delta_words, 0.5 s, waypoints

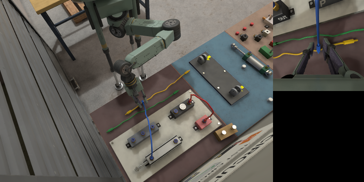R -50 923 382, 32 88 -36, -91 19 -36, 27. Base. Camera 960, -8 90 44, 100 9 0

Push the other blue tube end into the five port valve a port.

R down 1 close 27 B500500500
